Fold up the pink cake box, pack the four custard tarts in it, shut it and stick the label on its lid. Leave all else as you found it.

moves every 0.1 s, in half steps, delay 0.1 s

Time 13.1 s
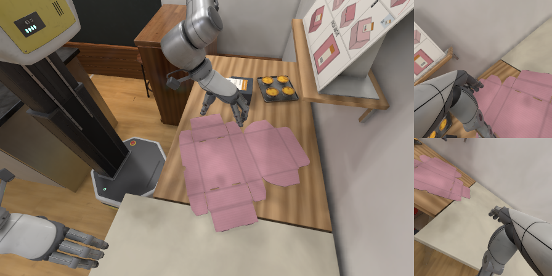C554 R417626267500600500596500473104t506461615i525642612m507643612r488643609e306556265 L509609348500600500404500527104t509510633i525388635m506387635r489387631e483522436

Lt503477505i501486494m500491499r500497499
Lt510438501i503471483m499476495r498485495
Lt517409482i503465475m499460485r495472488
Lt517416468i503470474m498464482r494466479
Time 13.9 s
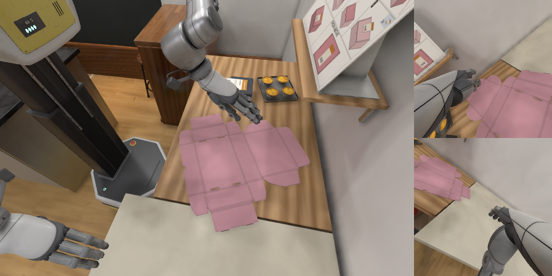C554 R417626267500600500596500473104t506461615i525642612m507643612r488643609e306556265 L509609348500600500404500527040t530396602i529345605m505335611r481347609e483522436

L496498503m500499499
L489502498495498505500r500499499
L478508492488494512500
L464514484479488520500e501520504
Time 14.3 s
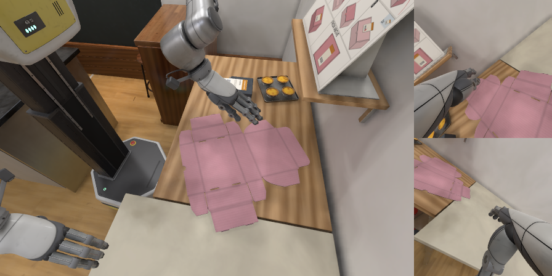C554 R417626267500600500596500473104t506461615i525642612m507643612r488643609e306556265 L507610347496600497403497525039t530395601i529345604m505334610r481343605e483524437

L450516475469482528500e502522510
L437516467461474540500e503532516
L425510461454468549500e502546522
L418502454448460561500e501554526
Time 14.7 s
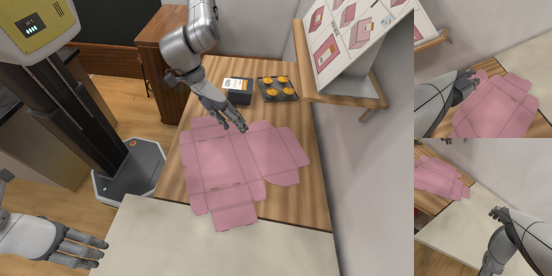C554 R417626267500600500596500473104t506461615i525642612m507643612r488643609e306556265 L494613339473591469404476512039t530395601i529345604m505334610r481344605e484530440

L417486450444452570500e500554531
L419476450442442580500e497568537
L432454450440434593500e494574542
L449438457438428603500e490576547
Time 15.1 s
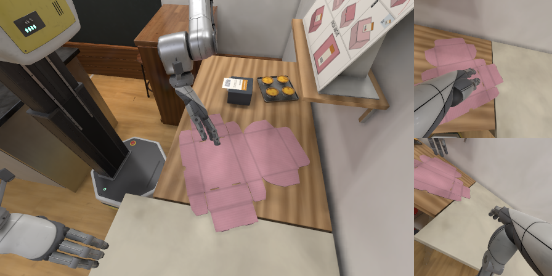C554 R417625267500600500596500473104t506461615i525642612m507643612r488643609e306556265 L478606326456549425429429496039t530395601i529345604m505334610r481344605e483542447

L471424465438422615500e487578549
L498410478437418628500e480586555
L529394492431416641500e472592556
L561382511423416651500e463598554
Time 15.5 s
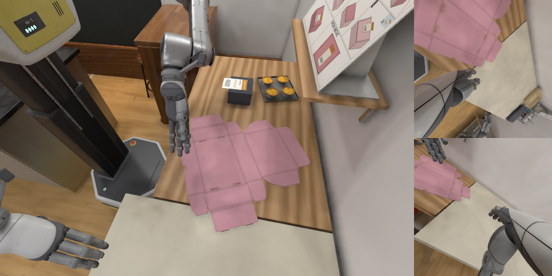C554 R417625267500600500596500473104t506461615i525642612m507643612r488643609e306556265 L478586319497482402509402517039t530395601i529345604m505334610r481344605e480556457

L589382530418418648500e458600545
L608396553417422640500e452602536
L620428577419424631500e446600526
L621470599422424625500e443596521
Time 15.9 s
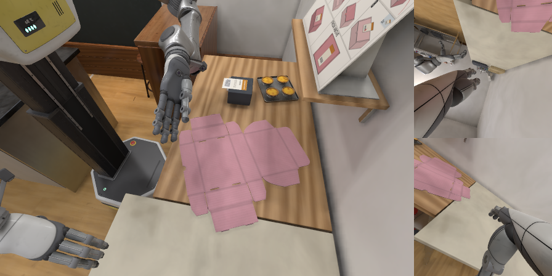C554 R417626267500600500596500473104t506461615i525642612m507643612r488643609e306556265 L503565329575473439553471579039t530395601i529345604m505334610r481344605e473573465

L614520619430424623500e442590517
L596568630438424622500e442582515
L568604634445426618500e441572513
L533630630454426614500e441566511
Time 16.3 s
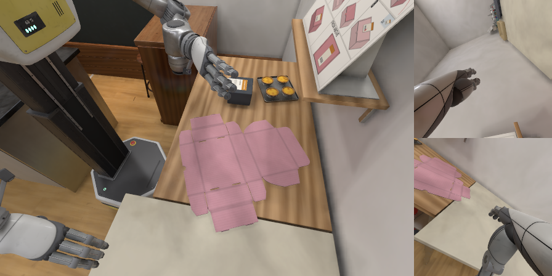C554 R417625267500600500596500473104t506461615i525642612m507643612r488643609e306556265 L524579356592537487498538592039t530395601i529345604m505334610r481344605e462588470

L497642623465430608500e445558510
L464644613475434602500e447552510
L438634603483440595500e449546510
L418620593490446587500e453540509
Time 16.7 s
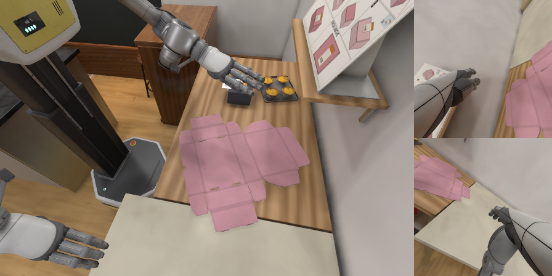C554 R417626267500600500596500473104t506461615i525642612m507643612r488643609e306556265 L517610380545589507432529568039t530395601i529345604m505334610r481344605e450599473

L407602581495452580500e457534508
L405582569501458571500e460530505
L408564560504466562500e466524504
L416548550506474552500e471520506
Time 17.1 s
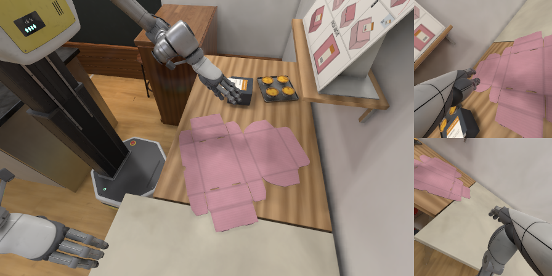C554 R417626267500600500596500473104t506461615i525642612m507643612r488643609e307556265 L496629395492599510410488543039t530395601i529345604m505334610r481344605e441606476

L427534542506480542500e476516502
L441522533506484533500e482512501
L456512525506490523500e490506500
L472506515505494513500
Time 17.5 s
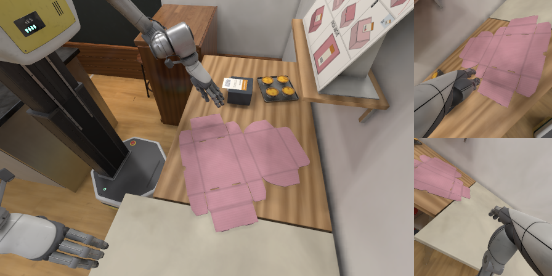C554 R417625267500600500596500473104t506461615i525642612m507643612r488643609e307556265 L483634402467594512412465531039t530395601i529345604m505334610r481344605e437608477

L487502508
L496500503500500502500
hold
L500498502
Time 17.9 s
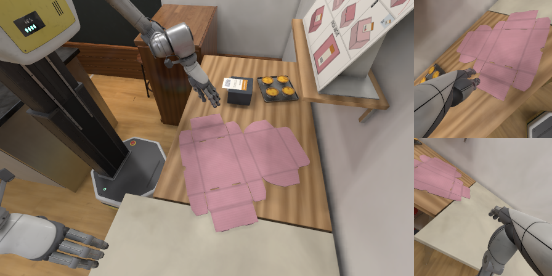C554 R417626267500600500596500473104t506461615i525642612m507643612r488643609e307556265 L481635402465593512412463530039t530395601i529345604m505334610r481344605e436609477

hold
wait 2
L497498505
hold
hold
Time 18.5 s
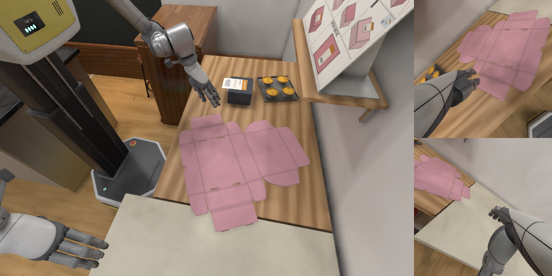C554 R417626267500600500596500473104t506461615i525642612m507643612r488643609e307556265 L481635403465593512412463530039t530395601i529345604m505334610r481344605e436609477

hold
R534508510500494502500 L503502504
R570518517501490504500 L505508503
R597522520499486504500 L509512502
R600522522499486506500 L509514502
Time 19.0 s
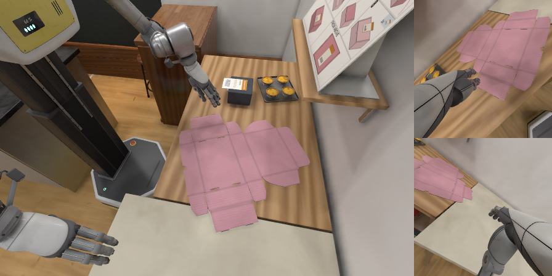C554 R424628269498600500597502476104t506461615i525642612m507643612r488643609e314559262 L482635403465593512412463530039t530395601i529345604m505334610r481344605e436609477

R600522522499484506500 L505512505
R598522522501484504500 L503512506
R598522524501484504500 L505512505
R600524524499486504500 L507512505
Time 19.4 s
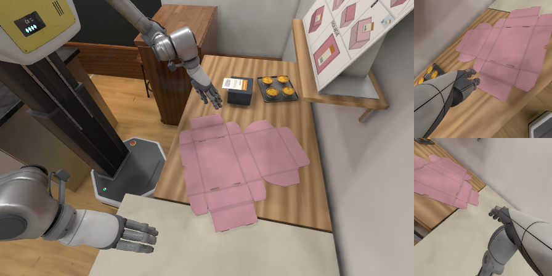C554 R447634273493600500599507489104t506461615i525642612m507643612r488643609e342571259 L484639403465593512412463530039t530395601i529345604m505334610r481344605e436609478

R602524523499486504500 L507512505
R600524522501486504500 L507512505
R598524522501484504500 L505512503
R598524522499484504500 L505512503
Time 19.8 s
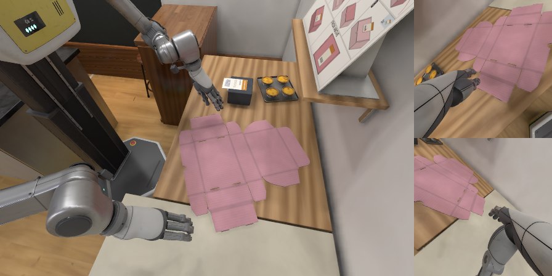C554 R468640277488599499599512499104t506461615i525642612m507643612r488643609e365577263 L485642404465593512412463530039t530395601i529345604m505334610r481344605e436609478

R598524524498486502500 L505512503
R598524524498486502500 L507512505
R598524524499486504500 L507512505
R600524522499486504500 L505512505
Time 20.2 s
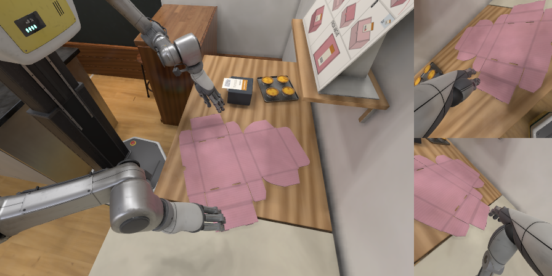C554 R489645282485599498598515510104t506461615i525642612m507643612r488643609e388579270 L487644404465593512412463530039t530395601i529345604m505334610r481344605e435609478

R600524522499486504500 L505512505
R598524522499484504500 L505512503
R594522521498486502500 L505510503
R583520519498488502500 L505510503
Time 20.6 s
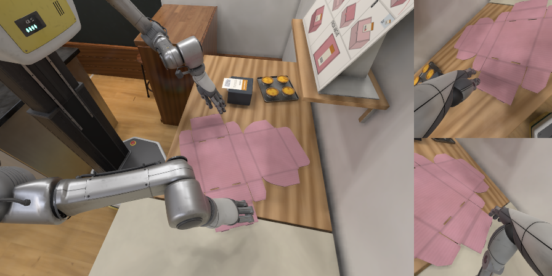C554 R510651286480598496596520521104t506461615i525642612m507643612r488643609e412577285 L488647404465593512412463530039t530395601i529345604m505334610r481344605e435609478

R549512513
R517502505
hold
R494498499500500498500
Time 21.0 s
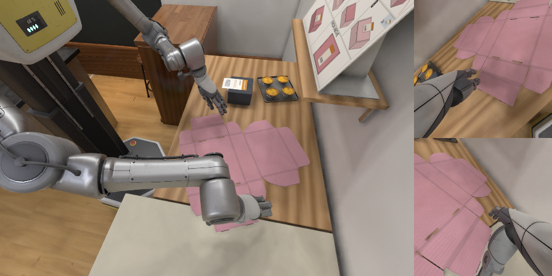C554 R519653288479598495594521525104t506461615i525642612m507643612r488643609e421575292 L489649405465593512412463530039t530395601i529345604m505334610r481344605e435609478

hold
L500500502
hold
hold
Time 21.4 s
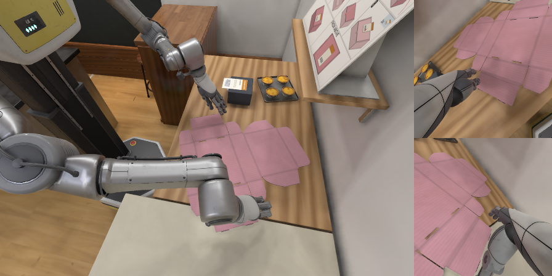C554 R519653288480598495595521525104t506461615i525642612m507643612r488643609e421575293 L489648405465593512412463530039t530395601i529345604m505334610r481344605e435609478

R494496501
R492494501
hold
R494496503
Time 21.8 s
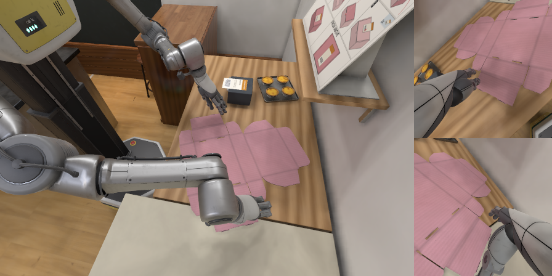C554 R519653288480598495595521525104t506461615i525642612m507643612r488643609e421575292 L489648405465593512412463530039t530395601i529345604m505334610r481344605e435609478

hold
hold
R498522500 L500522500
R498544500 L500546500
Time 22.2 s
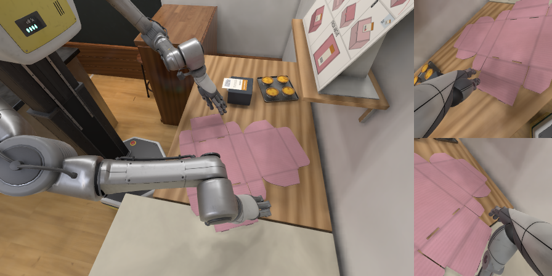C554 R518653288480598495595521525104t506461615i525642612m507643612r488643609e421575293 L489649405465593512412463530039t530395601i529345604m505334610r481344605e435609478

R490544502 L490546500
R477526498 L480528500
R456512502500504498500 L472512503500504500500
R439502510500508500500 L472504511500508500500
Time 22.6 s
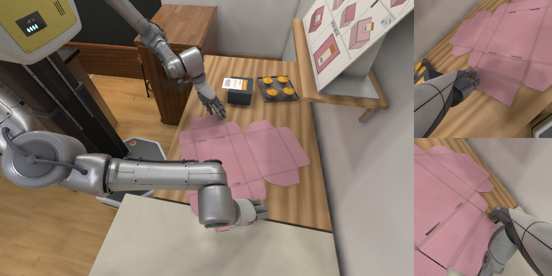C554 R516661288480598495595521525104t506461615i525642612m507644612r488643609e418579293 L487657404465593512412463530040t530395601i529345604m504333608r481344605e431611479

R430498517500510500500 L477500519500512500500
R431498521500512500500 L482500522500512502500m501503504
R433500523500512502500e433520466 L484500525500512502500m501503504
R433500523500512502500m500499501e440516471 L484500525500512502500
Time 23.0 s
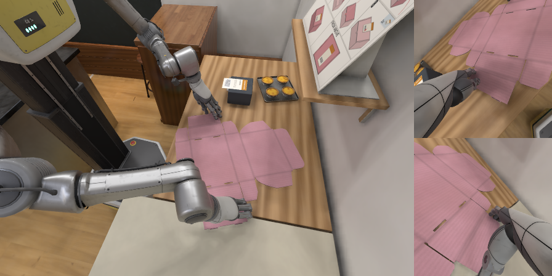C554 R503661291481598496596520517104t506461615i525643611m506644611r488643609e402585283 L483657408466593515415463537040t530395601i529345604m505332608r481344605e429611484

R431500523500512502500m500498501 L484500525500512502500m500502503
R431500521500512502500 L484500523500512502500
R431500521502512502500 L482500524500512502500m500502502
R431500521502512502500m501498501 L482500524500512502500m501504504
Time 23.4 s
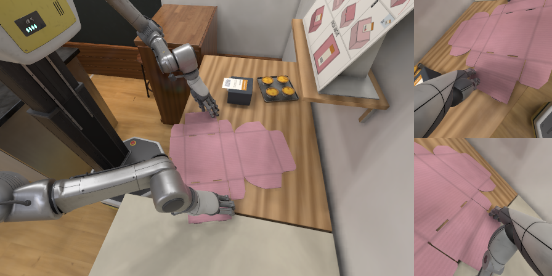C554 R491661295480598497598520510104t506461615i525643611m506644611r488643609e391588279 L481657412468593517418463544040t530395601i529345604m505332608r481344605e428610488

R431500523500512502500m501498502 L484500525500512502500m501504504
R433500523500512502500 L484500525502512502500m501503502
R433500523500512502500m500498502 L482502526503512504500m500502501
R433500521500512502500 L482502524501512504500m500501500
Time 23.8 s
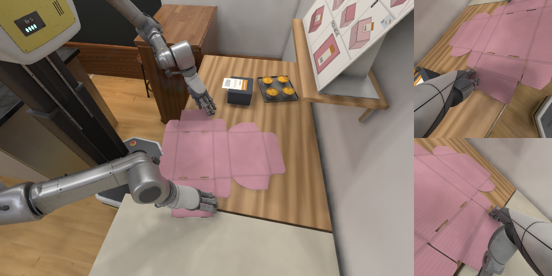C554 R476661299481598500598519500104t506461615i525643612m507643612r488643609e375593277 L477657417470593520422464552039t530395601i529345604m505336612r481344605e426608496

R433500521500512502500 L482502526501512504500m500501499
R431500521501512504500m500497501 L484502525503512504500m500500498
R431500523501512504500 L484502525503512504500m500500497
R437498522500510502500 L486498523500512502500m500501499
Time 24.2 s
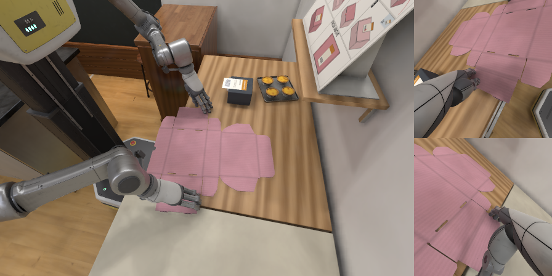C554 R462661304480598502598520492104t506461615i525643612m507642612r488643609e362596277 L474657422472593523428463558039t530395601i529345604m505334609r481344605e424606501

R465478519500502500500 L499476516500510500500m500498497
R492458520500494500500m500499501 L516454509497508496500m500501501
R508464533497480496500m500501499e520484486 L530460509493512493500m500500501
R506486552497468494500m500502499 L533480514490518490500m500500502
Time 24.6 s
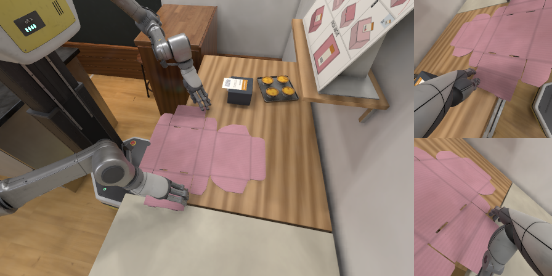C554 R457656308481598501598519492104t506461615i525643612m507641613r488643609e360595275 L476651425475594524431465564040t530395601i529345604m505334607r481344605e426603505

R501498561499464492500 L532492518488522488500m500500502
R499498561498464490500 L530492519487522486500m500501502
R499500559498464490500 L530494521487522486500
R499502559498464490500 L532494518487522486500
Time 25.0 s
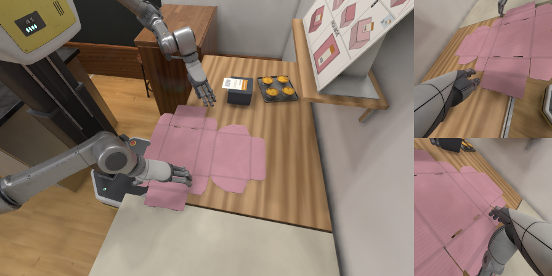C554 R458656318487599496598514514104t506461615i525643612m507642612r488643609e361595275 L482650428485597520439475575040t530395601i529345604m505334609r481344605e426600510

R501502559499464492500 L534494518487522486500
R501502559499464492500 L534494518487522486500
R501500557498462490500 L534494518487522486500
R499502559498462490500 L532494518487522486500
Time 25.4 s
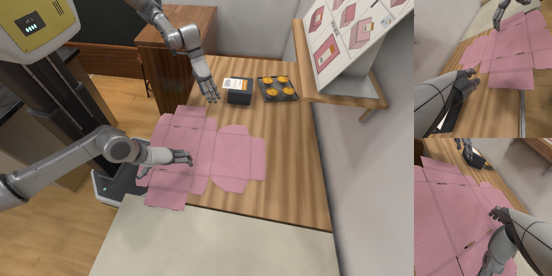C554 R459656331496599491590508542104t506461615i525643612m507642612r488643609e366595277 L491649432499599511452489587039t530395601i529345604m505335610r481344605e427593518

R499500559498464490500 L532494518487522486500
R499500557498464490500 L532496518487522486500
R499500557499464492500 L532494518487522486500
R501502557500464492500 L532494518487522486500
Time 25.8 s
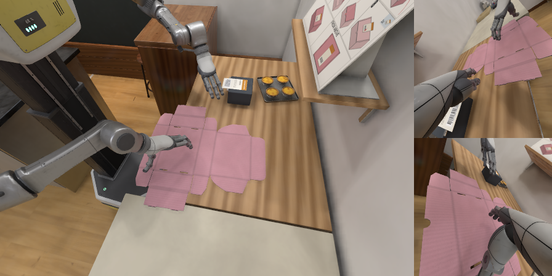C554 R459657343506599489576503564104t506461615i525643612m507642612r488643609e371595278 L498648435510600502466502594039t530395601i529345604m505335610r481344605e429587523

R501502557500464490500 L532494518487522486500
R499502551498466490500 L530494517488520488500
R498500533499478494500 L521494512492512491500
hold
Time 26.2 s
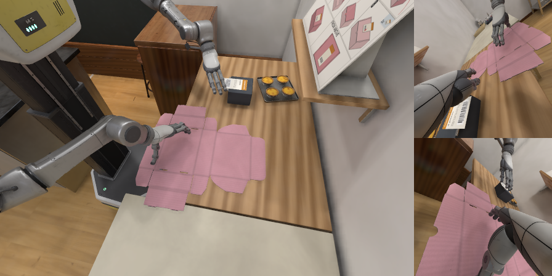C554 R460657354514598489560500580104t506461615i525643612m507642612r489643609e376594279 L505647438517598492480512597039t530395601i529345604m505335610r481344605e432581526

L498498498500502500500
L495498497
hold
R498498500
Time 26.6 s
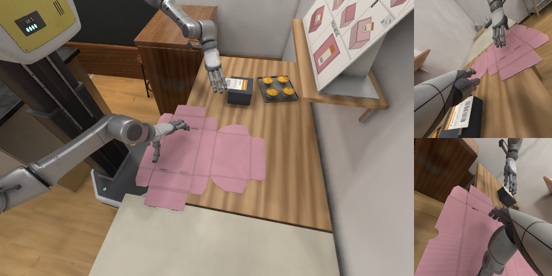C554 R460657355515598490557500582104t506461615i525643612m507642612r488643609e377594279 L506647438519598490483513598039t530395601i529345604m505335610r481344605e432580526

R498498500
L498498498
R500500498 L497498496
hold
hold
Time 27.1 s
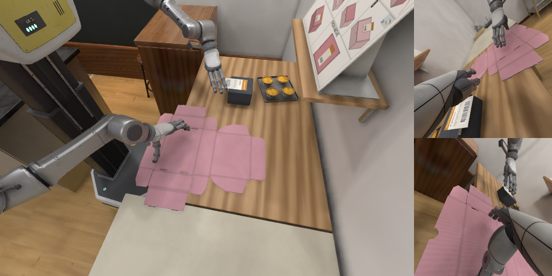C554 R460657355515598490557500582104t506461615i525643612m507642612r488643609e377594279 L506647438518598490482513598039t530395601i529345604m505335610r481344605e432580526

hold
R500498500 L500496498
R504498499 L504496497 B497500500
R509498496 L507498497 B494500500
R513498495 L512498498 B491499500
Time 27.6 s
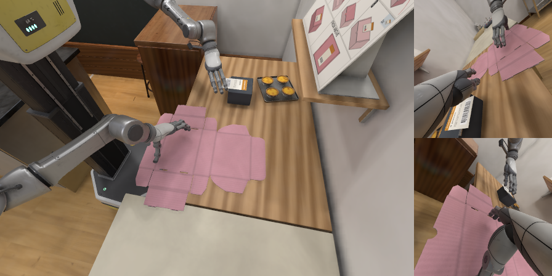C554 R461658355515598490557500582104t506461615i525643612m507642612r488643609e377594279 L506647438518598490482513598039t530395601i529345604m505335610r481344605e432580526

R516498497 L516496497 B490499500
R521498494 L521498494 B487499500
R527498493 L527498493 B486499500
R529498494500500500500 L528498495 B485498500
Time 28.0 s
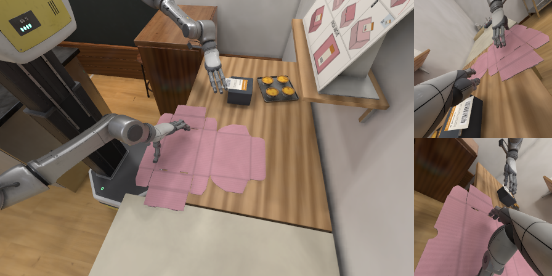C554 R460657355515598490557500582104t506461615i525643612m507642612r488643609e376593280 L506647438518598490482513598039t530395601i529345604m505335610r481344605e431580524

R528498495 L527496493 B485498500
R527498493 L527498493 B485499500
R523498494 L525498493 B486499500
R522498496 L522498496 B487499500
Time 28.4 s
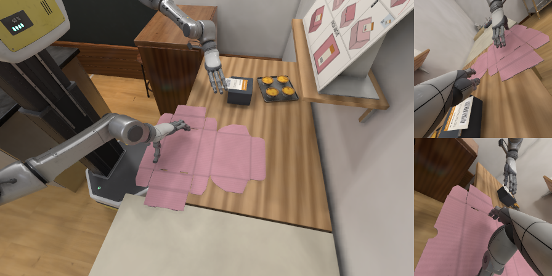C554 R460657355514598490557500582104t506461615i525643612m507642612r488643609e375591282 L506647438518598490483513598039t530395601i529345604m505335610r481344605e429580522

R520498496 L518498497 B489499500
R513500495 L513496495 B492500500
R507498497 L507498497 B495500500
L504498497
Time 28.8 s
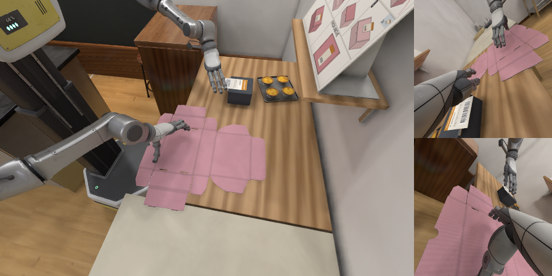C554 R460657355515598490557500582104t506461615i525643612m507642612r489643609e374590283 L506647438518598490482513598039t530395601i529345604m505335610r481344605e428580521

hold
hold
hold
R498498500
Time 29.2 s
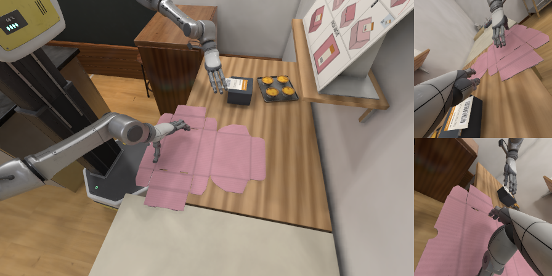C554 R460657355515598490557500582104t506461615i525643612m507642612r488643609e374590283 L506647438518598490482513598039t530395601i529345604m505335610r481344605e428580520

hold
L498498500
hold
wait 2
R497522493
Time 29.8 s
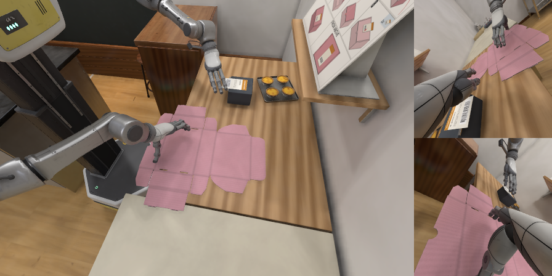C554 R460657355515598490557500582104t506461615i525643612m507642612r489643609e374590283 L506647438518598490482513598039t530395601i529345604m505335610r481344605e428580520

R495546487
R495550487
R497534494500500498500
R496514499499500484500
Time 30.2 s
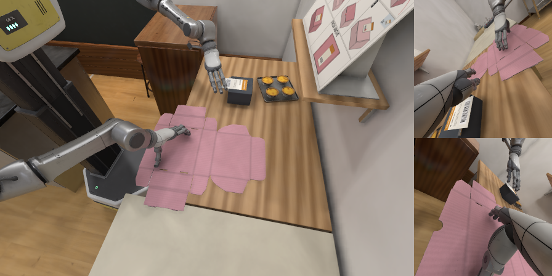C554 R460665353515598490557500582104t506461615i525643612m507642612r488643609e373593285 L506647438518598490482513598039t530395601i529345604m505335610r481344605e428580520

R494502501497500472500
R492502501497500464500
R492500501499498462500
R492500501499498462500 L501502494
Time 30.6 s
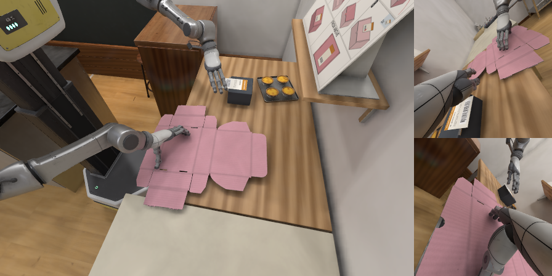C554 R460665353532594487556492582104t506460614i525643611m507642612r488643609e361601289 L506647438518598490482513598039t530395601i529345604m505335610r481344605e428580520

R494500499499498464500 L504506489502502498500
R494500499501500473500 L514516475503506493500
R496500499503500481500 L521526461504508491500
R496500501502500487500 L524534453504510491500
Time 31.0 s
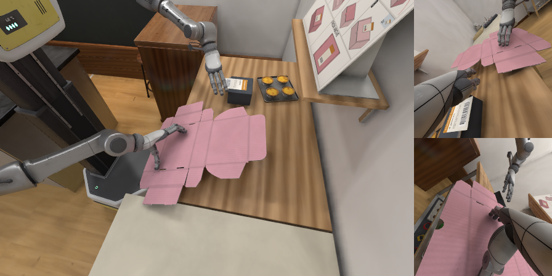C554 R460664354551585486553482583104t506460614i525643612m507642612r488643609e349608295 L508650435521597491485513598039t530395601i529345604m505335610r481344605e430582515

R498500498502498489500 L523532449504510491500
R498498500502498491500 L517526440499512492500
L515518428495512495500
L511514420493514497500
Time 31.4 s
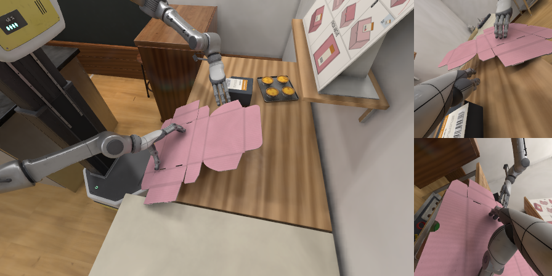C554 R460664354556582487551479583104t506460614i525643612m507642612r488643609e346609297 L513656423525596490494512599039t530395601i529345604m505335610r481344605e436586503

L509512417494514499500
R500502498 L507510417494514499500
L505506418494514499500
L501504420494512499500
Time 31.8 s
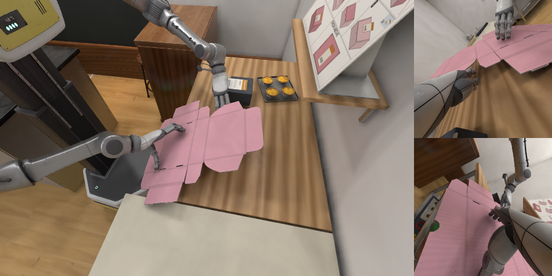C554 R460664353556582487551479583104t506460614i525643612m507642612r488643609e346609297 L515659406524596483504517599039t530395601i529345604m505335610r481344605e442588489

R500500500500500500500 L499502429496510499500
R502502500493504507500 L496500456
R506506499488508514500 L493498487
R508510500483506519500 L491496506
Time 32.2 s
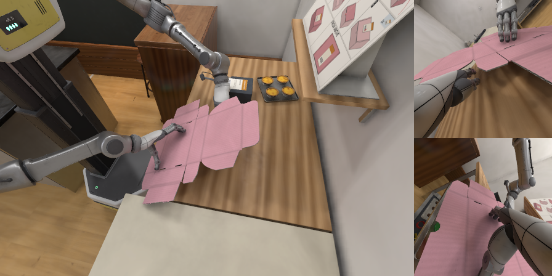C554 R460665353553583483553483583104t506461615i525643611m506643611r489643609e349609297 L515660394523595479510519598039t530395601i529345604m505335610r481344605e444589481

R508514499483504519500 L488496512500496500500
R506516497487504515500 L490496510
Ri502496504m502498503
Ri502494505m502497503
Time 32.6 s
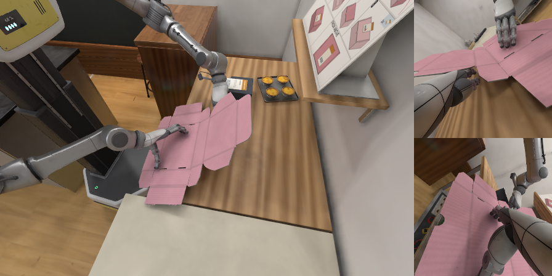C554 R460665353546586478555492583104t506461615i523646608m505645610r488643609e354608296 L513660396524595480508519598039t530395601i529346605m505335610r481344605e442590483

Ri503493506m502496503
Ri503493507m502496504 L496494501498504500500
Ri503492507 L480480502498516500500i501499499
Ri503492507m502496503 L464468503498528502500
